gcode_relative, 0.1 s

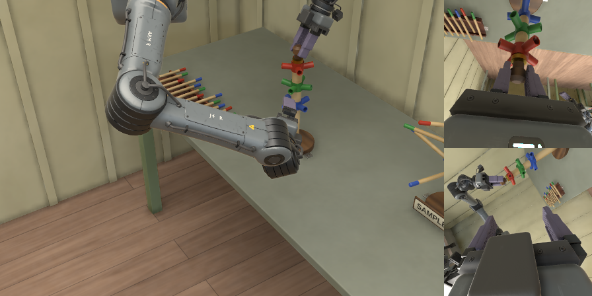R 309 -307 332, 11 98 -18, -33 -14 -93, 94. L 396 47 333, -45 -22 -87, 44 -90 0, 30. Base. Camera 167 -1527 1156, 0 80 -59, 100 -2 -3

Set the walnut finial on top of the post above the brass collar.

T2 G91 G1 X0.0 Y0.0 Z0.0 A0.0 B0.0 C0.0 S48.1
